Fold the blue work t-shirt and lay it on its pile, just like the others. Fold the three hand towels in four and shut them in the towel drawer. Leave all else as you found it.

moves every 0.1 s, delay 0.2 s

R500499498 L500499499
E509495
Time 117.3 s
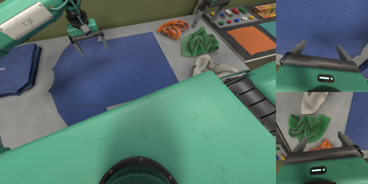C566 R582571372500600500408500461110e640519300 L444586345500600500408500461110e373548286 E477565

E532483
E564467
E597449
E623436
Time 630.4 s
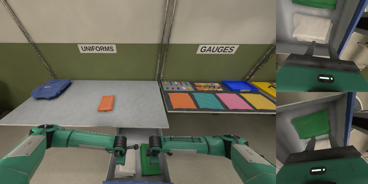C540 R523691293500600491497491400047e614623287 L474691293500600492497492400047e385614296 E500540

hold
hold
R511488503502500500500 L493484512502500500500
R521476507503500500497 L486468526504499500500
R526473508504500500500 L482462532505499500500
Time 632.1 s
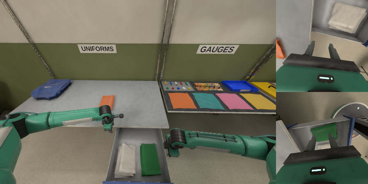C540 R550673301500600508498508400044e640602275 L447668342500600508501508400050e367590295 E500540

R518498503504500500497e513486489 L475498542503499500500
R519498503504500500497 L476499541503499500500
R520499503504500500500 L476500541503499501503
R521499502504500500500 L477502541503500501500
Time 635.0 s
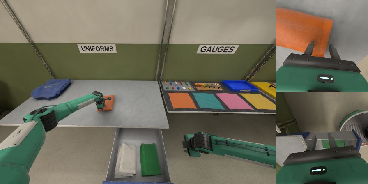C540 R577672305500597526497526403041e655585254 L413687400499598519506519402053e387598307 E500540

hold
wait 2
L499499500
hold
hold
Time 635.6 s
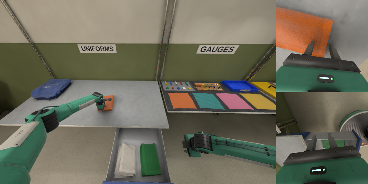C540 R577672305500597526497526403041e655585254 L413688401499598519506519402053e386598308 E500540

hold
L500500500
L500502500
L500503499
L500503499
hold
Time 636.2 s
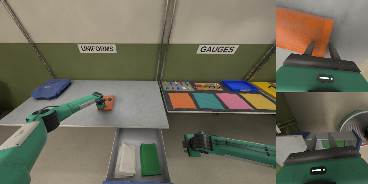C540 R577672305500597526497526403041e655585254 L413688401499598519506519402053e387599308 E500540

hold
hold
L500502500
L500502500500500499496
L500502500
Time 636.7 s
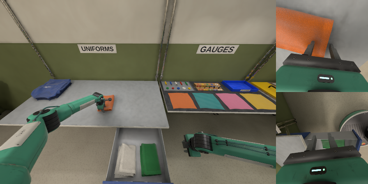C540 R577672305500597526497526403041e655586254 L413689401499598520506520402053e388599308 E500540

L499502500501500500496
L499501501
L500502501501500500494
L500502501502500500500
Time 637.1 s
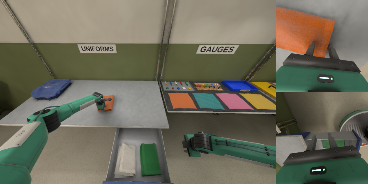C540 R577672305500597526497526403041e655586254 L413689402499598521506521402045e387599308 E500540

L500503500502500500496
L499502501502500500500
L499502501503500500495
L500502501503500500500
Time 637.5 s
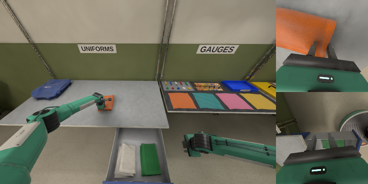C540 R577672305500597526497526403041e655586254 L413689403499597524506524403037e387599308 E500540

L500503500502500501495
L499502501503500500500
L499502501503500500494
L499502501503500500500
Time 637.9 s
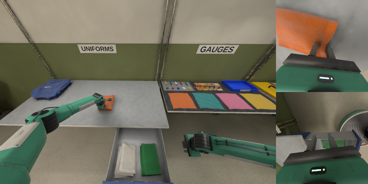C540 R577672305500597526497526403041e655586254 L413689404498596529506529404028e386600307 E500540

L499503500502500500490
L499502499501500500490
L499504498500500500492
L499504498499500500492
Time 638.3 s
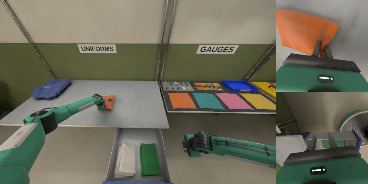C540 R577672305500597526497526403041e655586254 L413688406499594533506533406016e385600306 E500540

L499504498499500500494
L499504498499500500494
L499504497499500500495
L499504497499500500495
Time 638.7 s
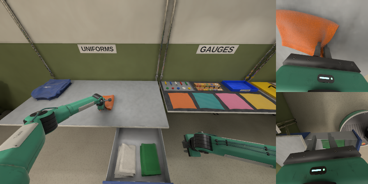C540 R577672305500597526497526403041e655586254 L413688406499594533506533406010e385600306 E500540

L499504497500500501495
hold
L499504497499500500500
hold
hold
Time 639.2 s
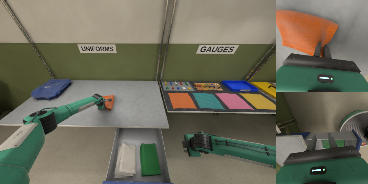C540 R577672305500597526497526403041e655586254 L413688406498594534506534406010e385599306 E500540

L498497498498499500500
L498490499497499500500
L498486500497500500500
L499483501497500500500
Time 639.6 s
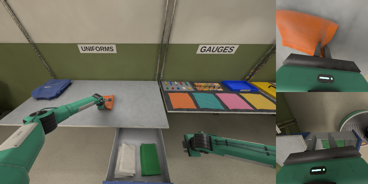C540 R577672305500597526497526403041e655586254 L413687405498595532506532405010e385598307 E500540

L500482501497500500500
L500482501497500500500
L500482501497501500500
L499482501497501500500
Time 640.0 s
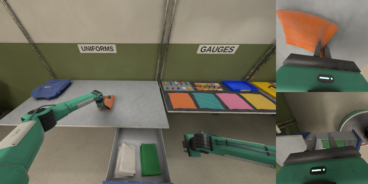C540 R577672305500597526497526403041e655585254 L412680406498596527506527404009e385595308 E500540

L500483501497501500500
L500483501497500500500
L500482501497500500500
L500484500497501500500
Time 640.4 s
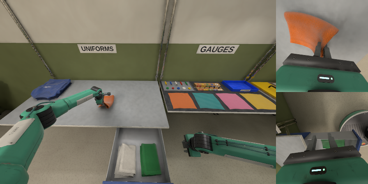C540 R577672305500597526497526403041e655585254 L412673407499597523505523403009e385591309 E500540

L500489500
hold
hold
hold
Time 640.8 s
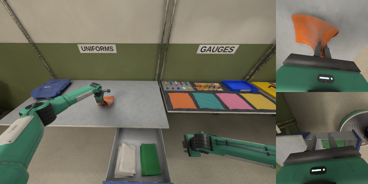C540 R577672305500597526497526403041e655585254 L413668408499598520505520402009e385589310 E500540

L499499498
hold
L499497499
L500487500499501500500
L500475500498501500500
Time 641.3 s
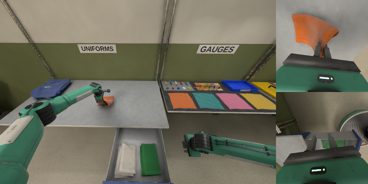C540 R577672305500597526497526403041e655585254 L412667407499598520505520402009e385589310 E500540

L501469500497501500500
L501468500497501500500
L501468499497501500500
L501467499497501500500
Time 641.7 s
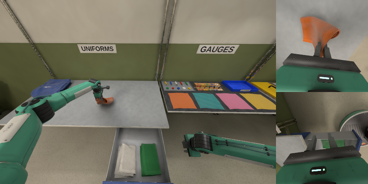C540 R577672305500597526497526403041e655585254 L413656408499599516503516401009e385584312 E500540

L502465498496501500500
L502463497496501500500
L503464496497501500500
L503468495497501500500
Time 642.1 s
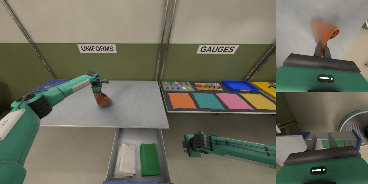C540 R577672305500597526497526403041e655585254 L413641407499599511502511401009e384577313 E500540

L503478494497501500500
L505487494
L508494492498500500500
L512496491498501500500
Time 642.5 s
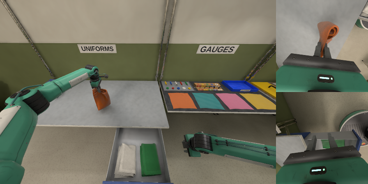C540 R577672305500597526497526403041e655585254 L415632406499600508501508400009e384573313 E500540

L516497488497501500500
L520497486
L524498484498500499500
L527498483498501499500
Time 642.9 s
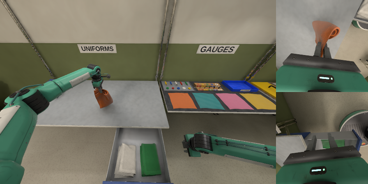C540 R577672305500597526497526403041e655585254 L422631401499600505500505400009e384572313 E500540

L530498481498501500500
L533498480498500500500
L536499479498500500500
L535499479498501500500
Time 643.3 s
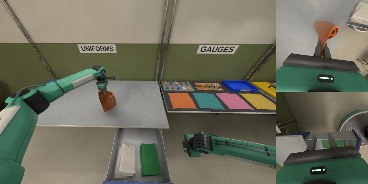C540 R577672305500597526497526403041e655585254 L435630394500600502500502400009e384573314 E500540

L522499486
L507499494
hold
hold
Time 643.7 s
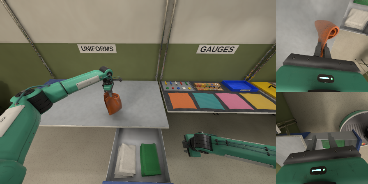C540 R577672305500597526497526403041e655585254 L445630388499600500499500400009e386573315 E500540

hold
hold
hold
hold
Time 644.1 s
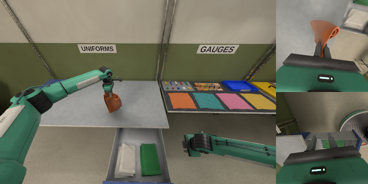C540 R577672305500597526497526403041e655585254 L445630388500600500499500400009e386574315 E500540

hold
hold
hold
hold
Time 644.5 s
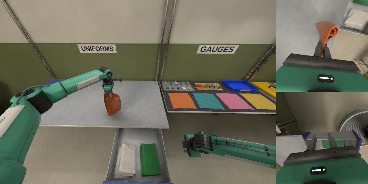C540 R577672305500597526497526403041e655585254 L445630388500600500499500400009e386574315 E500540

hold
hold
hold
hold
